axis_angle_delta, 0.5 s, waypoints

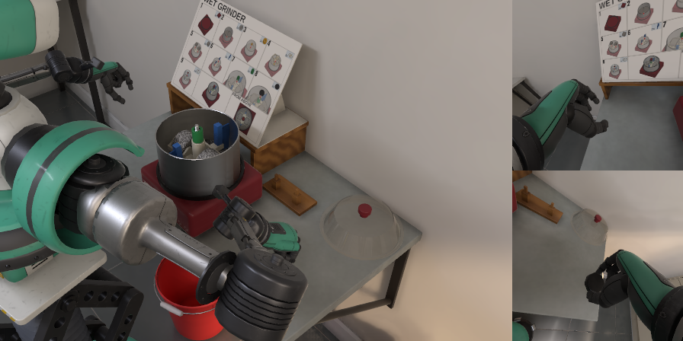R 337 -337 130, -1 0 -100, 91 -42 -1, 25, tips 15 19 125, 14 73 126, 6 45 63, -10 42 57, -22 41 51. L 526 320 196, 31 -29 -91, -92 -33 -20, 24, tips 15 -20 124, 15 -74 125, 6 -43 74, -10 -41 66, -21 -39 60. Base. Camera -285 -747 1050, 60 45 -67, 60 -80 0

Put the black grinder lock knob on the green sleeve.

right position: 3.8 6.6 7.0; rotation: 0.01 0.00 1.00 37.7; gripper: 1.0; thumb: 0.0 1.2 -0.2; index: 0.2 -1.2 -0.2; middle: 0.0 0.0 0.0; ring: 0.0 0.0 0.0; little: 0.0 0.1 -0.1
left position: 0.0 0.0 0.0; rotation: -0.34 0.68 0.65 0.5; gripper: 2.4; thumb: 0.0 0.0 0.0; index: 0.0 0.1 0.0; middle: 0.0 0.0 0.0; little: 0.0 0.0 0.0
base: 0.0 0.0 0.0
